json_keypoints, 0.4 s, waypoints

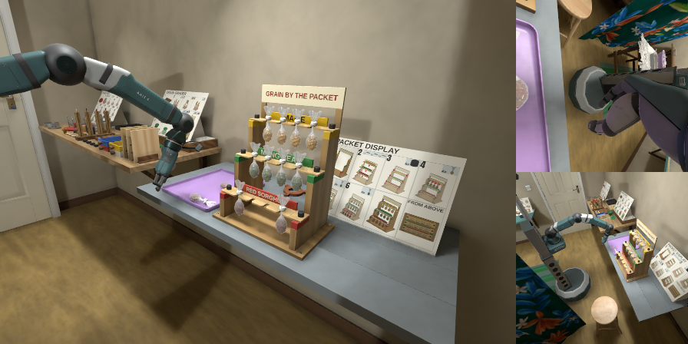R 545 -249 91, 15 46 -88, -95 -19 -26, 20, tips 15 22 124, 16 71 125, 6 43 74. Base. Camera -161 -835 446, 90 28 -33, 31 -95 4
{"arm": {"points": [526.6, -303.9, 195.9, 563.5, -245.4, 95.9, 525.9, -253.0, 85.5], "thumb": [14.8, 22.4, 124.4], "index": [15.5, 71.2, 125.3], "middle": [6.1, 43.0, 74.2]}, "base": [0.0, 0.0, 0.000]}

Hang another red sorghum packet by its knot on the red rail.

{"arm": {"points": [526.5, -304.3, 195.8, 563.1, -245.8, 95.7, 525.8, -253.4, 85.3], "thumb": [14.7, 22.4, 124.4], "index": [15.5, 71.1, 125.2], "middle": [6.0, 43.1, 74.4]}, "base": [12.6, -0.1, -0.011]}
